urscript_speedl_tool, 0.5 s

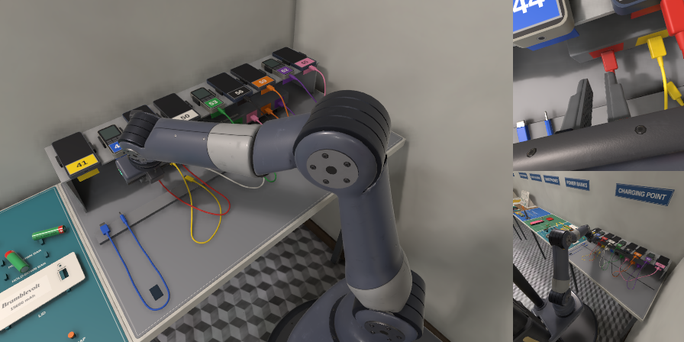R -273 525 490, -33 85 41, 78 -1 63, 17. Base. Camera 597, -2 73 68, 100 2 0

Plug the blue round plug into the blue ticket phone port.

speedl(in_tool([-0.081, -0.155, -0.034, 0.00, 0.00, 0.00]), a=5)
rq_move(216)
set_base([0.000, 0.000, 0.000])
